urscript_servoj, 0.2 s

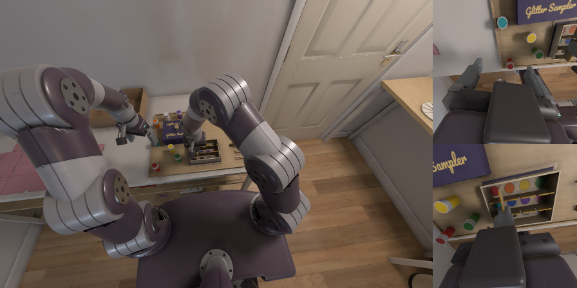R joints -35 30 22 99 -7 24 42, 398 35 69, 9 0 -100, -2 -100 -1, 1. L joints 10 14 15 110 0 41 -27, 408 250 179, 1 1 -100, -30 -95 -1, 94. Torso joints 705. Base. Camera 10 -8 746, 51 -7 -86, -13 -99 0
servoj([-0.6110, 0.5317, 0.3868, 1.7271, -0.1165, 0.4221, 0.7328]) # right
rq_move(252) # right
servoj([0.1692, 0.2421, 0.2660, 1.9165, -0.0077, 0.7082, -0.4717]) # left
rq_move(0) # left
set_torso([0.705])
set_base([0.000, 0.000, 0.0000])

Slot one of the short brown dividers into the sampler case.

servoj([-0.6039, 0.5584, 0.3851, 1.7113, -0.0713, 0.4317, 0.6853]) # right
rq_move(254) # right
set_base([0.000, 0.000, 0.0001])
